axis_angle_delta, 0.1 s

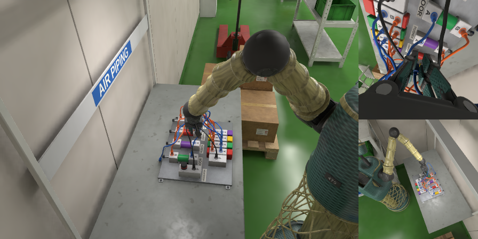R 415 -583 191, -27 -40 -88, 84 -54 -1, 13. Base. Camera 932 258 1078, -35 -68 -64, -87 49 -4

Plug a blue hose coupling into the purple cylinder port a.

position: -0.5 -1.7 -5.7; rotation: 0.11 -0.35 -0.93 4.3; gripper: 0.0
base: 0.0 0.0 0.0
